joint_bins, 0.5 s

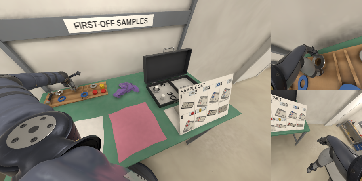R joints 1 77 46 115 84 -103 16, 387 -471 1225, 0 0 -100, 100 0 0, 96, tips 15 -12 123, 21 106 124, 4 106 125, -13 107 122, -28 104 102. L joints 79 92 -115 63 68 -34 66, 331 816 886, 0 0 -100, -32 -95 0, 51, tips 15 -12 125, 24 -79 125, 6 -78 125, -10 -41 58, -21 -40 53. Torso joints 748. Base. Head 32 46. Camera 120 44 1461, 59 36 -72, 52 -85 0

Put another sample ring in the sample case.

128 129 127 128 128 129 128 255 128 128 128 128 128 128 128 128 128 128 128 128 128 128 128 163 161 149 195 97 88 104 97 128 128 128 128 128 128 128 128 128 128 127 127 128 127 127 128 128 128 128 128 128
